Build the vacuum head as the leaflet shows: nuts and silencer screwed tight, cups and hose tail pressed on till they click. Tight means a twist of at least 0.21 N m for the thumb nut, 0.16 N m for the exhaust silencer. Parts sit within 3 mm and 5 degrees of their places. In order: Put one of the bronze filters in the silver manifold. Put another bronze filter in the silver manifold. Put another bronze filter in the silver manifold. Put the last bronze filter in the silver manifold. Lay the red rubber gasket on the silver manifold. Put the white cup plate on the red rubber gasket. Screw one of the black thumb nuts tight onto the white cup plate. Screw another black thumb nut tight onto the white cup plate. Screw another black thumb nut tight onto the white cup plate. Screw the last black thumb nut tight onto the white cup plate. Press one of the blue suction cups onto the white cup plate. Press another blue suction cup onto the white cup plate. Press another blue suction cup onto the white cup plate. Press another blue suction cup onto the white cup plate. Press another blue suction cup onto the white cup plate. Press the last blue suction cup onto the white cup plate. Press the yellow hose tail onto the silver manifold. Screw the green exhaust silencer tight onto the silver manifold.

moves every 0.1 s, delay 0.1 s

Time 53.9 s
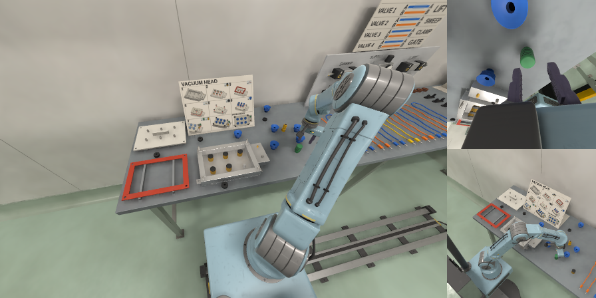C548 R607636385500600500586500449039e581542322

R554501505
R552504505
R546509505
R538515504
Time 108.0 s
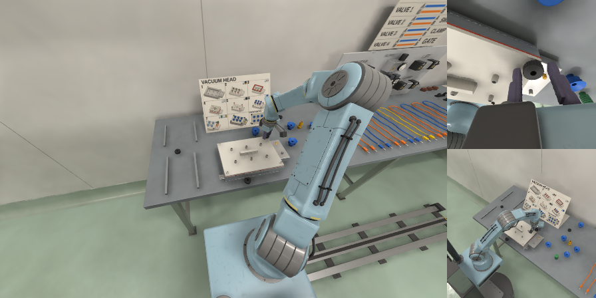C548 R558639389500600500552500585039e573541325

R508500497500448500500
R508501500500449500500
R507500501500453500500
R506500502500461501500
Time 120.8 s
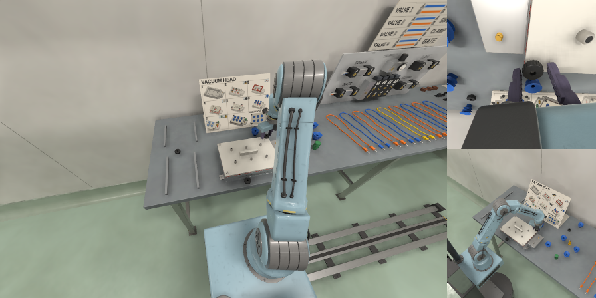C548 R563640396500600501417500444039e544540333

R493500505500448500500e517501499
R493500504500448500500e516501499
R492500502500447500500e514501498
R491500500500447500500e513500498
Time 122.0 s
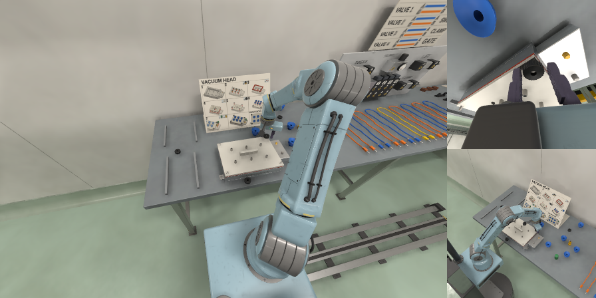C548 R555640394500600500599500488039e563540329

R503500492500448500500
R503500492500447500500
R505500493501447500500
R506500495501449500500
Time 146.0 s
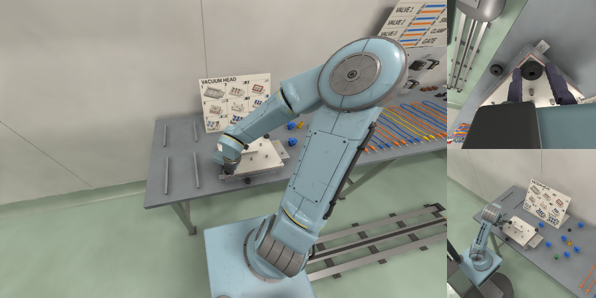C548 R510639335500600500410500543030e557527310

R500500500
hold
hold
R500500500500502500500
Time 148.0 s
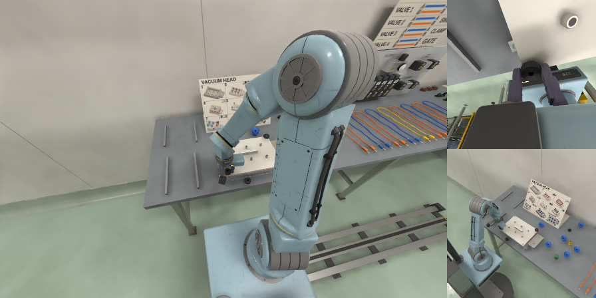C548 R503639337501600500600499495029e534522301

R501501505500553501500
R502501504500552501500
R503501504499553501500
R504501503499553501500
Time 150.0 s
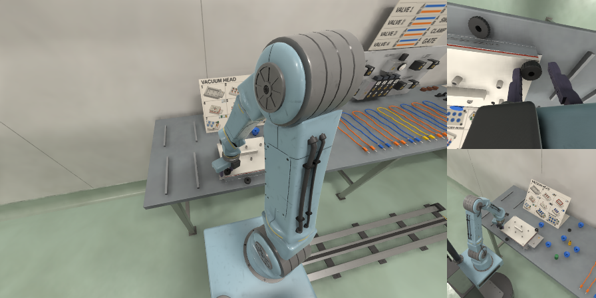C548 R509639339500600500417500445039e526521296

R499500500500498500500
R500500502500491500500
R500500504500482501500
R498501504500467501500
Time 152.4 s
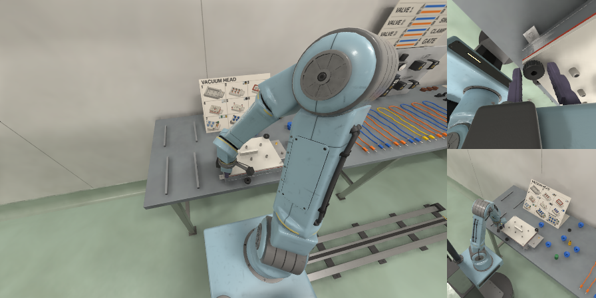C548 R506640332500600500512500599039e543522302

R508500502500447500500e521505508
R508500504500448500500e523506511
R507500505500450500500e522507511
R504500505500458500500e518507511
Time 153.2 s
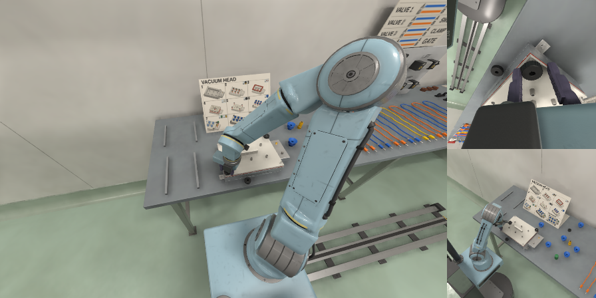C548 R510639335500600500410500544037e557527310

hold
hold
hold
hold
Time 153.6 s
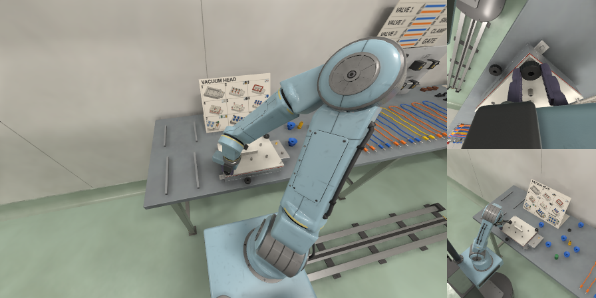C548 R510639336500600500410500543029e558527310

R500500500500502500500
R500500499500512500500
R499500498500524500500
R497500496500538500500
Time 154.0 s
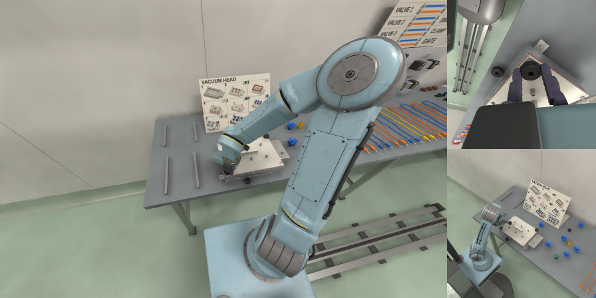C548 R510639335500600500419500559029e555526309

R496500496500548500500
R495501496500553500500
R495501497500552500500
R494501498500553500500
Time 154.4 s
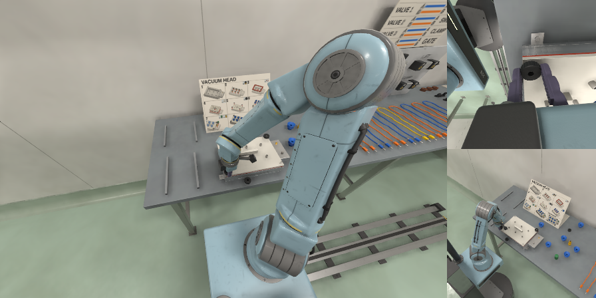C548 R507639334500600500483500598029e546523304

R494501499499552500500
R494501501499552500500
R494501502499554500500
R495501503499552500500e491500500
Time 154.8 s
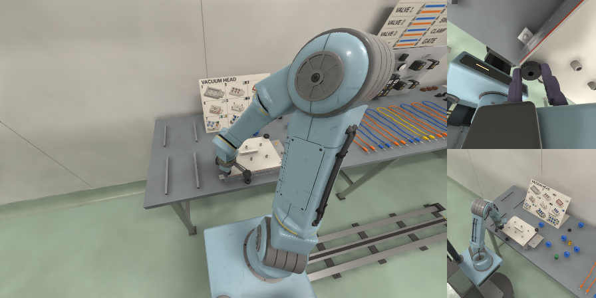C548 R505639334500600501550500587029e541522302

R496501503499553500500e492500501
R497501504499552500500
R498501505499553500500
R499501505499554500500
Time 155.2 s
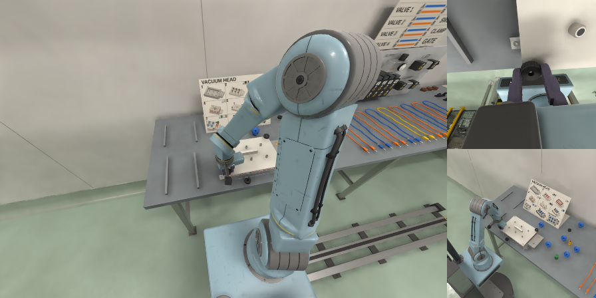C548 R503639336500600501597499525029e536522301

R500501505499553501500
R501501505500552501500
R502501504500553500500
R503501504500552501500
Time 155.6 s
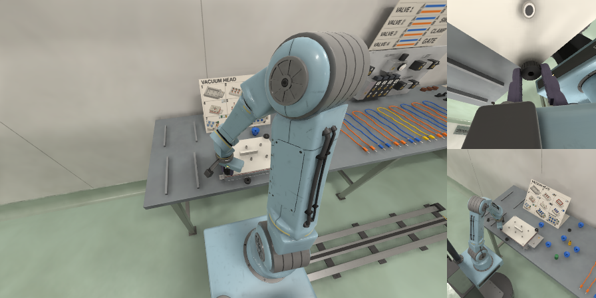C548 R503639339501600500585500447029e532522300

R504501503500553501500
R505501502500553501500
R505501501500552501500
R505501500500553501500e498500498
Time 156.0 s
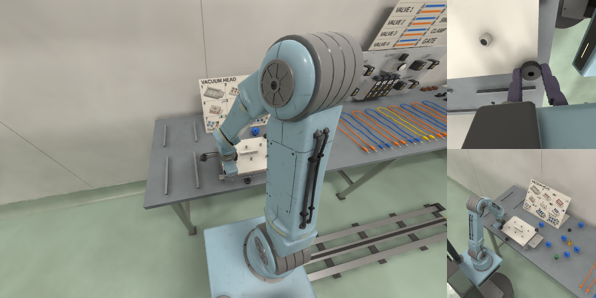C548 R506640340501600500520500402029e529522299

R505501499500552500500e499499498
R505501498500552500500
R504501497500550500500
R503501497500541500500
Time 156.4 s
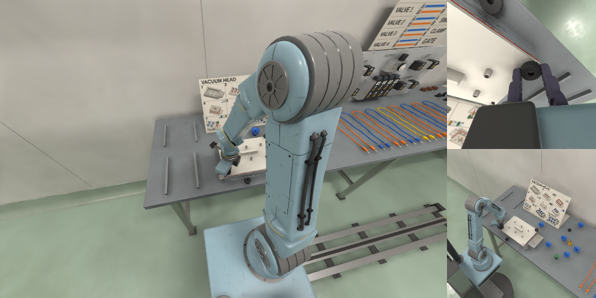C548 R509640340500600500437500423029e527522297

R502501497500531500500
R500501498500516500500
hold
R499501500
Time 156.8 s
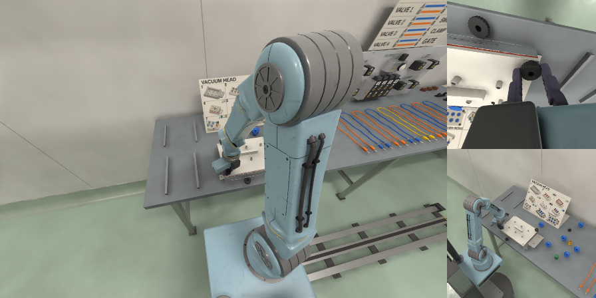C548 R509640339500600500417500444029e526521296

hold
R499501500500500500515
R499501500500500500510
hold
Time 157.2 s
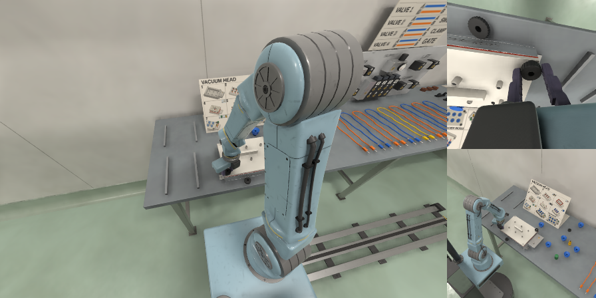C548 R509640339500600500417500445039e526521296

hold
R499501500500497501500
R500501502500491501500
R500500503500482500500
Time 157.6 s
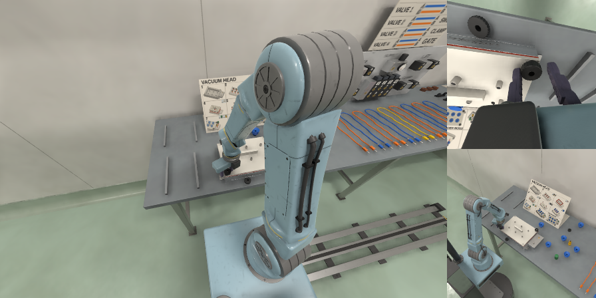C548 R510640340500600500420500440039e526521297

R498500504500467500500
R494500504500454500500
R492500504500449500500
R492500502500447500500
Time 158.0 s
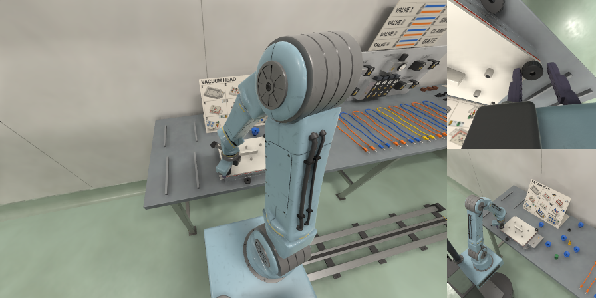C548 R507640341500600500470500405039e528522299

R492500500500447500500
R492500498500447500500
R492500497500447500500
R493500496500448500500
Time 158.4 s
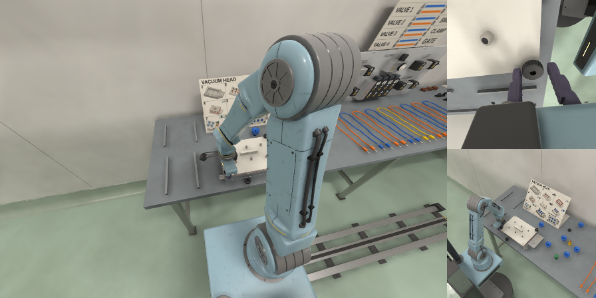C548 R504640341500600500540500408039e529522300

R494500494500448500500e508500503
R496500492500448500500e509500502
R498500492501447500500e509500501
R499500492501448500500
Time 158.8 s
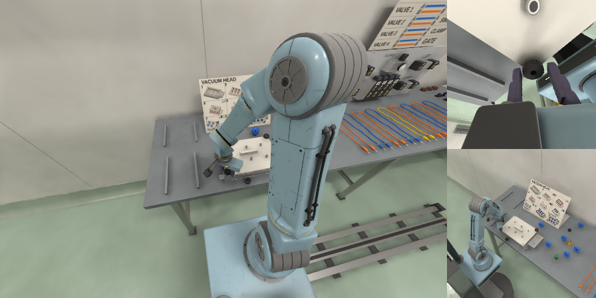C548 R502640338500600500597500474039e533522302

R500500492500447500500
R502500492500447500500
R504500492500448500500
R505500493500447500500
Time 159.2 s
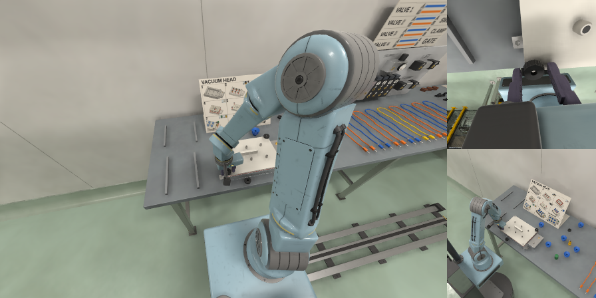C548 R503640335500600500590500543039e536522302

R506500495500448500500
R507500496500447500500
R508500497500448500500
R509500499500448500500e518503505
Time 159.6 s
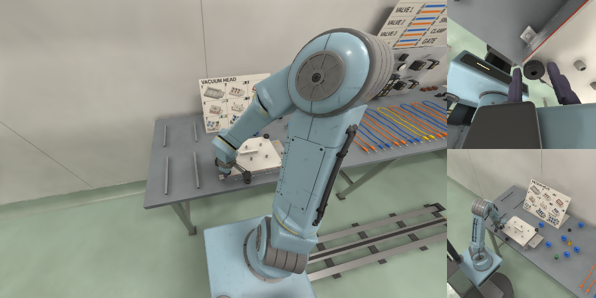C548 R506640332500600500521500598039e542522302

R509500501501448500500e520504507
R508500503501447500500e520504508
R507500504500447500500
R506500505500450500500
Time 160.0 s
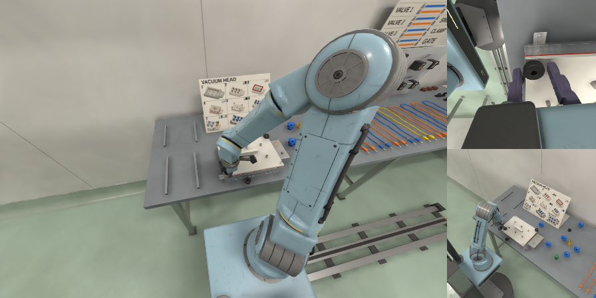C548 R509640333500600500444500583039e551524306

R504500505500459500500
R502500505500469500500
R500501504500481500500
R499500502500490500482
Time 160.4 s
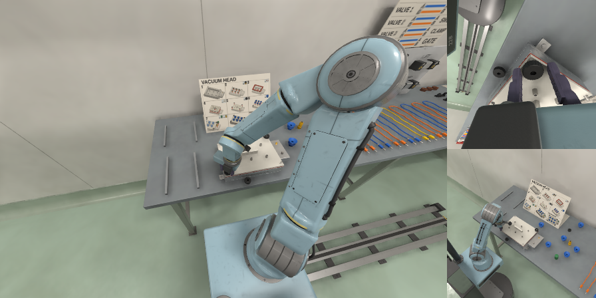C548 R510640335500600500413500549039e556526309

R498500501
hold
hold
R500500500500500500500
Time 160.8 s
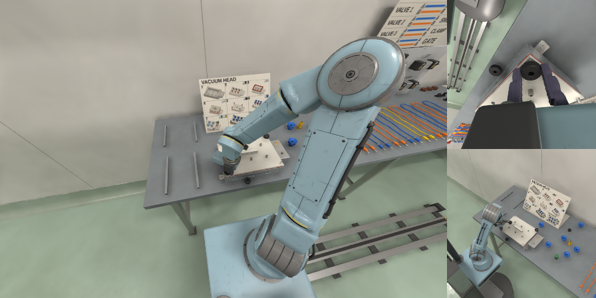C548 R510640336500600500410500544029e557527310

hold
R500500500500502500500
R500500499500512500500
R499500498500524500500
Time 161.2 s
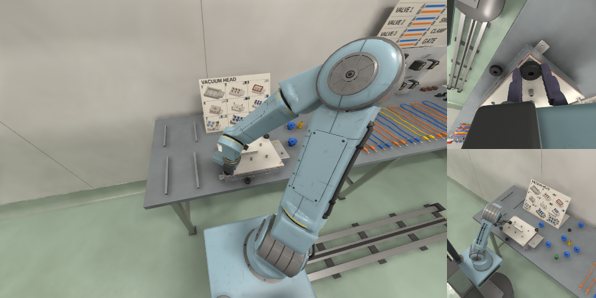C548 R510640335500600500413500550029e556527310

R497501497500537500500
R496501496500547500500
R495501496500552500490
R495501497500552500500
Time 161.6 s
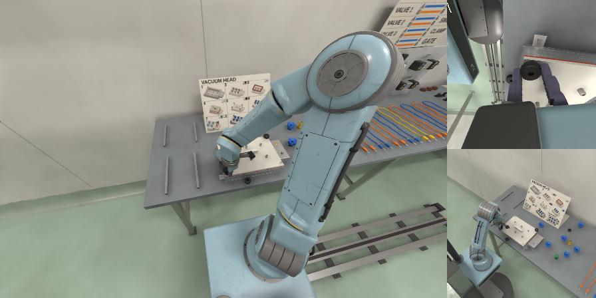C548 R508640334500600500453500589029e550524307

R494501498500553500500
R494501499500554500500
R494501501500553500500
R495501502500552500500
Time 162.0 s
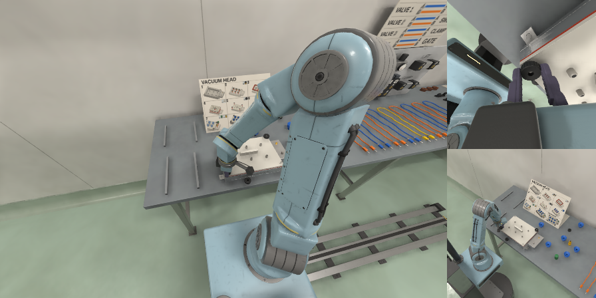C548 R505640334500600500541499591029e541522302

R495501503500553500500
R496501503500552500500e492500500
R497501504500552500500
R498501505500553501500
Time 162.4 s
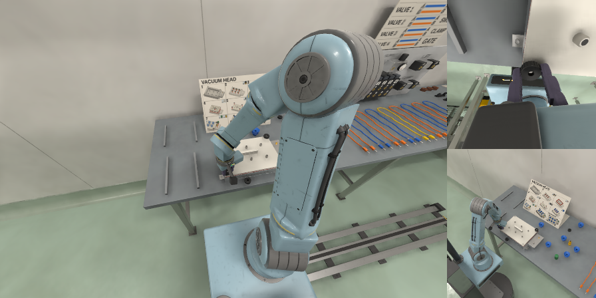C548 R503640336500600501594499534029e536522301

R499501505500553501500
R500501505499553501500
R501501505499553501500
R502501504499552501500
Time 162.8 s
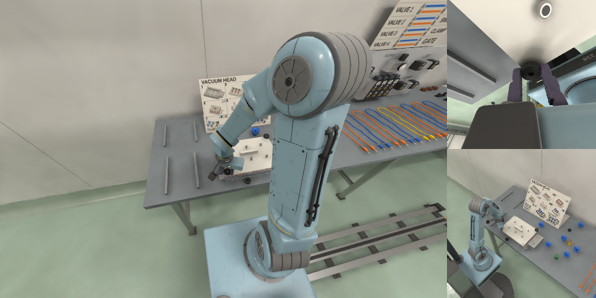C548 R503640338501600500590500456029e532522301

R503501504500553501500
R504501503500552501500
R505501502500552501500
R505501501500553501500
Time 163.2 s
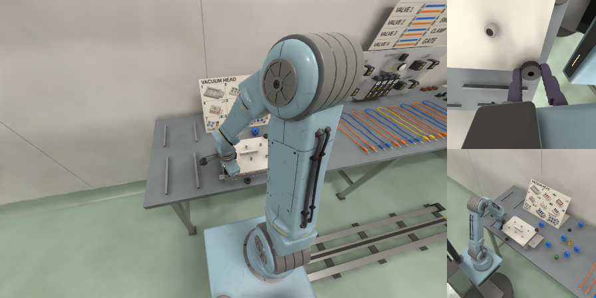C548 R505640340501600500531500405029e529522300

R505501500500553500500
R505501499500553500500
R505501498500553500500e498499497
R504501497500550500500
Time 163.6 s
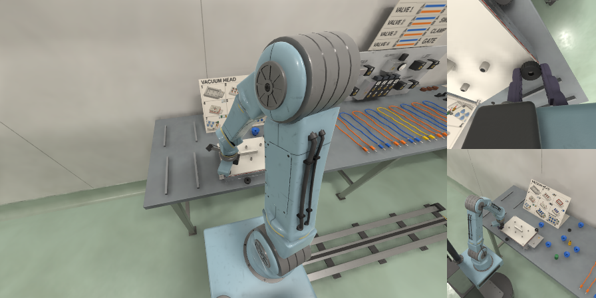C548 R508640340500600500462500408029e527522298

R503501497500543500500
R502501497500530500500
R500501499500517500500
hold
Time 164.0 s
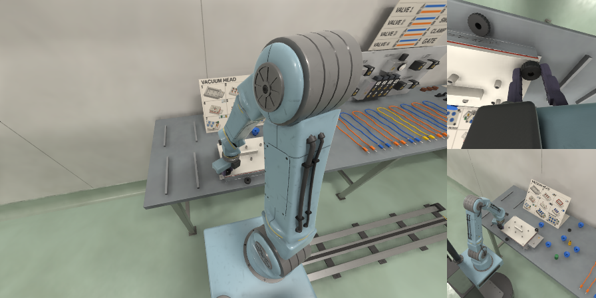C548 R509640339500600500417500444029e526521297

R499501500
hold
R499501500500499500515
R499501500500499500510
hold
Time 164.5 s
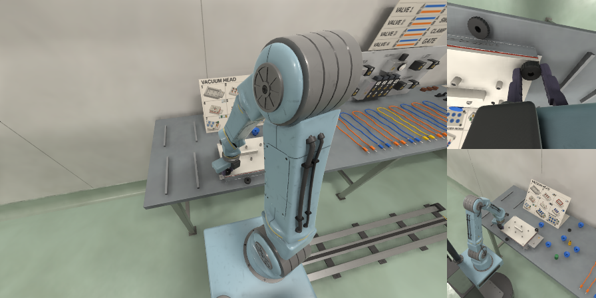C548 R509640339500600500417500444031e526521296

hold
R499501500500498500500
R500501502500492500500
R500500503500482500500
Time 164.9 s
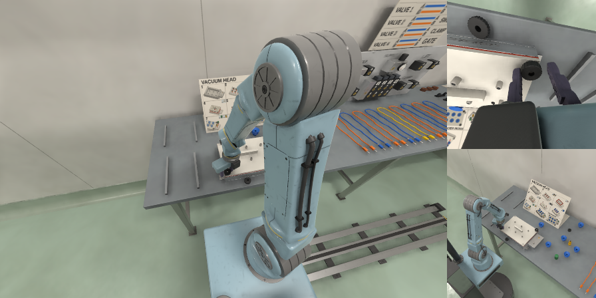C548 R509640339500600500418500443039e526522297

R498500504500467500500
R495500504500454500500
R492500504500448500500
R491500502500447500500
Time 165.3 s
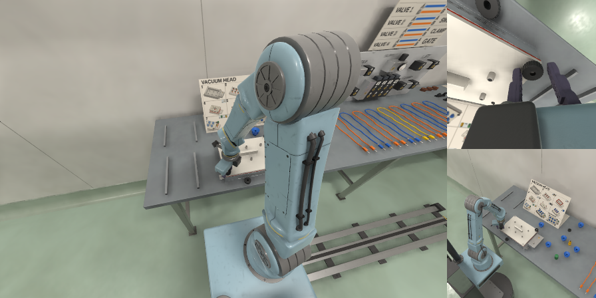C548 R508640341500600500461500408039e527522299

R492500500500448500500
R492500498500448500500
R492500497500448500500
R493500495500447500500e508501505
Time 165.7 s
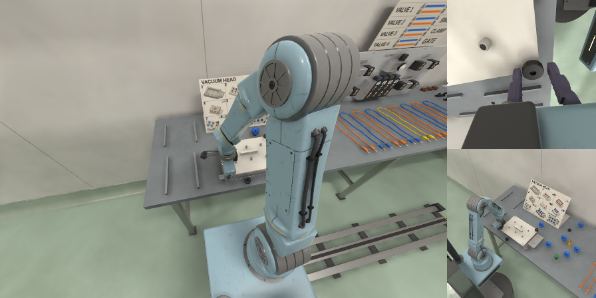C548 R504640341500600500540500408039e529522301

R495500494500448500500
R496500493500447500500
R497501492500448500500
R499500491500447500500
